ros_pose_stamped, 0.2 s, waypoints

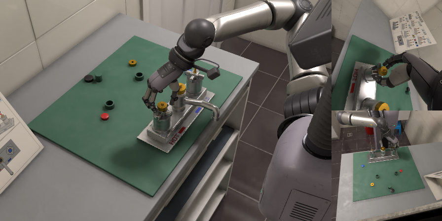R 412 -114 123, -1 -1 -100, 71 71 -1, 35, tips 13 15 104, 20 63 105, 5 63 105, -8 34 56. Camera 148 544 815, 26 -66 -71, -93 -37 1
pose: {position: {x: 0.4117, y: -0.1143, z: 0.1226}, orientation: {x: -0.381, y: -0.924, z: 0.006, w: 0.004}}
gripper: {position: 0.0350}
thumb: {thumb_x: 0.0126, thumb_y: 0.0154, thumb_z: 0.1044}
index: {index_x: 0.0197, index_y: 0.0629, index_z: 0.1050}
middle: {middle_x: 0.0051, middle_y: 0.0630, middle_z: 0.1053}
ring: {ring_x: -0.0084, ring_y: 0.0335, ring_z: 0.0556}

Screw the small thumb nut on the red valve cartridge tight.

pose: {position: {x: 0.4131, y: -0.1133, z: 0.1232}, orientation: {x: -0.112, y: -0.994, z: 0.003, w: 0.000}}
gripper: {position: 0.0348}
thumb: {thumb_x: 0.0124, thumb_y: 0.0153, thumb_z: 0.1044}
index: {index_x: 0.0200, index_y: 0.0637, index_z: 0.1050}
middle: {middle_x: 0.0051, middle_y: 0.0636, middle_z: 0.1052}
ring: {ring_x: -0.0089, ring_y: 0.0340, ring_z: 0.0552}
